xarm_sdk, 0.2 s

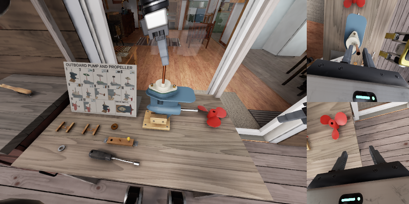R 357 -439 232, 34 0 -94, 0 -100 0, 66. L 457 -1 376, -1 -25 -97, -100 2 0, 30. Base. Head 5 45. Camera 121 7 510, 71 6 -71, 9 -100 0
right.set_servo_cartesian([357.4, -438.9, 232.0, -180.0, -19.9, 0.0])
right.set_gripper_position(510)
left.set_servo_cartesian([456.8, -1.5, 375.8, 179.9, -14.8, -91.3])
left.set_gripper_position(231)
base.move(0.0, 0.0, 0.0)
head.move(5.1, 44.9)

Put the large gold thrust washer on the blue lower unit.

right.set_servo_cartesian([357.1, -438.8, 232.0, -180.0, -19.9, 0.0])
left.set_servo_cartesian([456.6, 1.5, 390.8, 179.9, -14.7, -91.3])
